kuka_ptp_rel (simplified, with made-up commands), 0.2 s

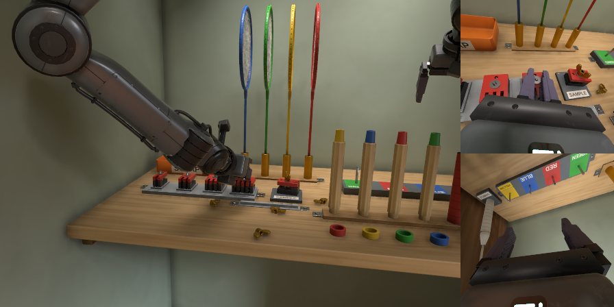R joints -2 18 1 123 -70 -79 88, 460 -256 268, 57 -8 -82, 16 99 2, 94. L joints -7 36 -51 87 28 -4 -145, 436 210 62, 87 -24 -43, -26 -97 0, 16. Torso joints 533. Base. Camera -450 80 318, 96 18 -22, 19 -98 1

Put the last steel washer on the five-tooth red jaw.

L: PTP_REL {A1 0.05, A2 -0.12, A3 -0.03, A4 -0.28, A5 0.00, A6 0.16, A7 0.03}
L: GRIP(12.2)
